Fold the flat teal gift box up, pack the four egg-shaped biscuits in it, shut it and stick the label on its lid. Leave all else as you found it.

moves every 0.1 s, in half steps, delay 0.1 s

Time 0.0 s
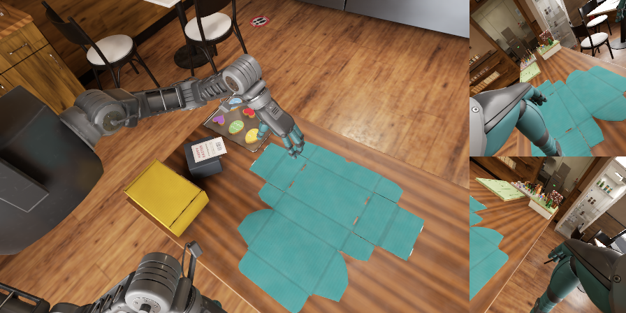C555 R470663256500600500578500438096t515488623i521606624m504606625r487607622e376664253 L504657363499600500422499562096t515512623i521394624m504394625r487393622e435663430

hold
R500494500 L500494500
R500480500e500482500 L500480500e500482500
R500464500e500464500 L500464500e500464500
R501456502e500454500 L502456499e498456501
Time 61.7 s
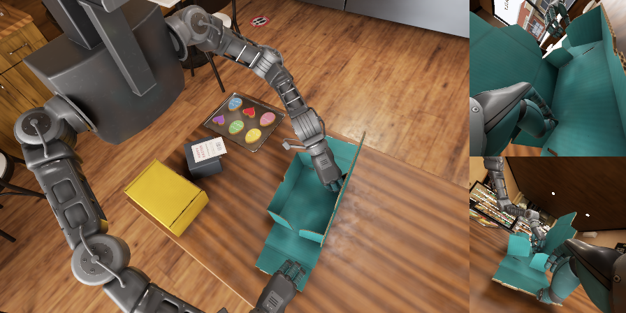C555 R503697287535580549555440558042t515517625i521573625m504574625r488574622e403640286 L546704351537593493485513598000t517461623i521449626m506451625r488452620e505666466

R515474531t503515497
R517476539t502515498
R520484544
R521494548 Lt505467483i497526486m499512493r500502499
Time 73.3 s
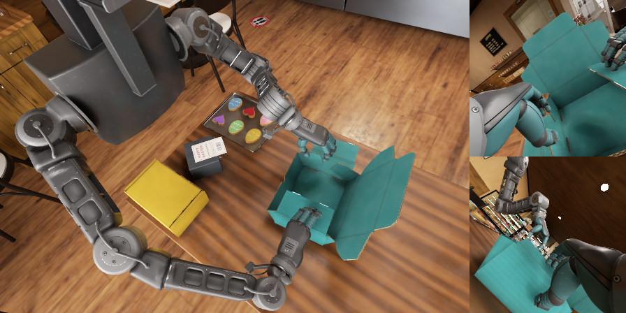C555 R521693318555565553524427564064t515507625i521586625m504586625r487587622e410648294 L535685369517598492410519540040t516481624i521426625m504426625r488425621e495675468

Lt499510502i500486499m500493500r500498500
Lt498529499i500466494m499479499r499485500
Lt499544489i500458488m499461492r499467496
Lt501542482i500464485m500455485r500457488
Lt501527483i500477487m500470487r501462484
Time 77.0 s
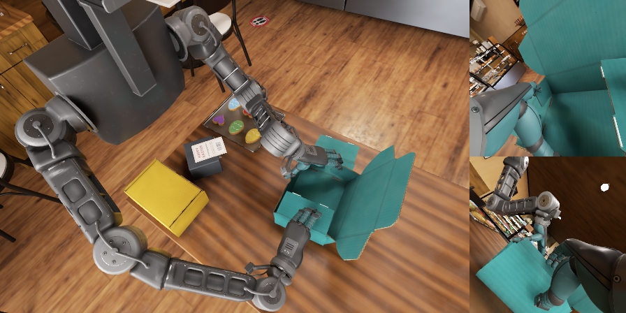C555 R520693317555565553524427564064t515507625i521586626m504586625r487587622e410648294 L532696359501600500401501490096t516537606i522370607m503369607r487369604e488682440

Ri500499499 Lm502503502
L497490504t503498501
L494474506
L492460507t501499501i497499499
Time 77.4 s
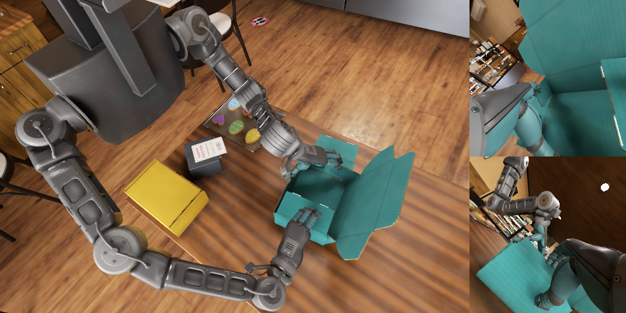C555 R520693317555565553524427564065t515507625i521587625m504586625r487587622e410648294 L531695360501600500401501489096t518536606i522371608m504370609r487369604e488682439

L493458504t498500500
L495472503t497501499i497498498
Ri501495501 Lm502500500
Ri501494501 Li497497498
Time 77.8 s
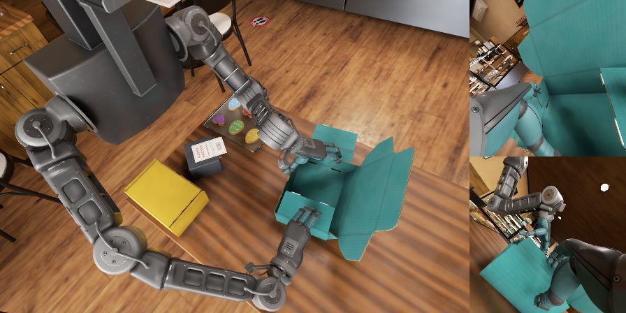C555 R520693317555565553524427564066t515507625i521590625m504586625r487587622e410648294 L530688360501600500401501489096t516536607i521372608m503371609r487369604e489681438

Ri501493501
Ri501492501 L501500502m503500499
L500506509499510498500i498497498
Ri501491501 L501516518499524498500
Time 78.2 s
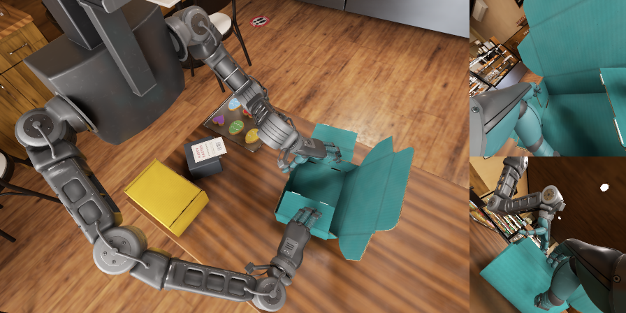C555 R520692317555564553524427564066t515507625i521589625m504586625r487587622e410648294 L530688360501600500401501489096t516536606i521371608m503370608r487369604e489681439

L501526522502530499500i498497498m503500500
L504530520502530499500i498498498
Ri500492500 L505528518500532500500
Ri500493499 L504524520499534498500e504492566
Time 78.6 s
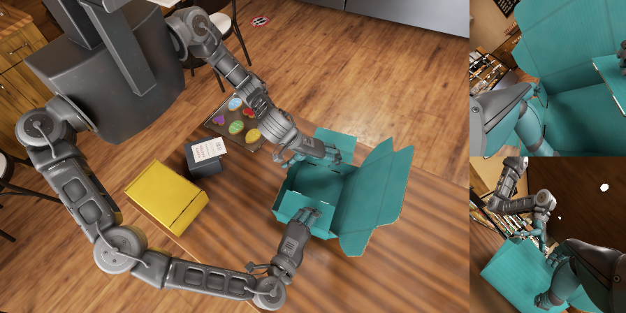C555 R521693318555565553524427564065t515507625i521587626m504586625r487587622e410648294 L531694365501600500401501511096t516536606i520369606m505370608r487369604e489682451

L505516525499534498500m501500500e510486568
L507506526500536500500i499500499
Ri500496500 L506498524500536500500i499501500
L507494521500534500500m500499500
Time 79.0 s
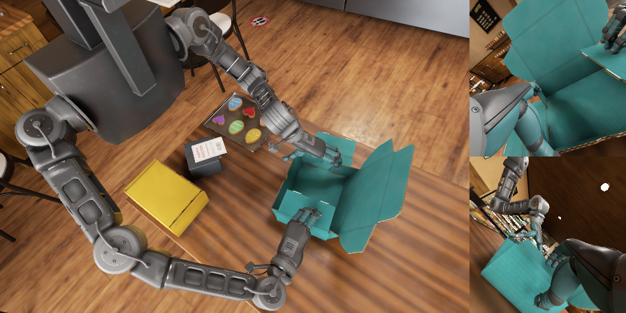C555 R521693318555565553524427564063t515507625i521584625m504586625r487587622e410648294 L532696369502600500407502536096t516536606i520369605m505370608r487369604e491678465

Ri500497500 L508486514500522500500i499501501
L506474503
Ri500497500 L505468497i500501501
Ri500498500 L506468494i501501501
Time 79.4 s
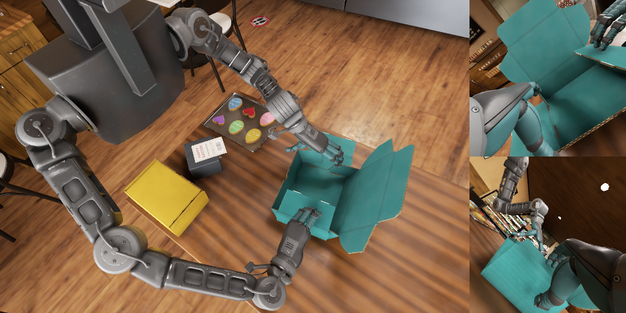C555 R520693318555565553524427564064t515507625i521585625m504586625r487587622e410648294 L533693372502600499412502548096t516536606i519370606m505370608r487369604e493676468

L505480497m499500500
Ri500498500
Li501500500
Ri500498500
